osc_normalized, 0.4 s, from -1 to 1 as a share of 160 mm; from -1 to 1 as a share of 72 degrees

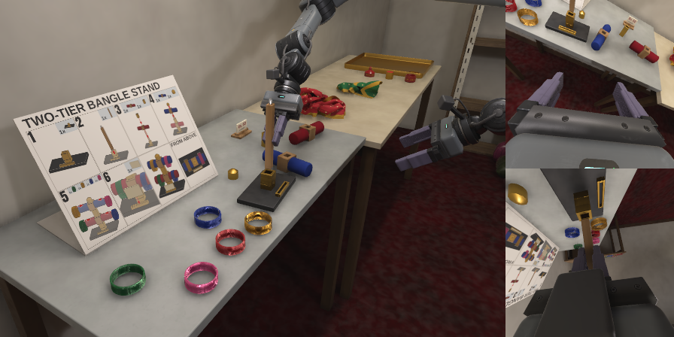R 658 -38 148, 58 45 -68, -61 80 1, 15. L 403 158 139, 45 -68 -58, -77 -63 15, 94. Base. Camera 1122 707 532, -43 -77 -47, -88 48 1

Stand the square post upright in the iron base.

[0.004, 0.003, -0.019, -0.002, -0.001, 0.000, 1.00, 0.000, 0.000, 0.000, 0.000, 0.000, 0.000, -1.00, 0.000, 0.000, 0.000]
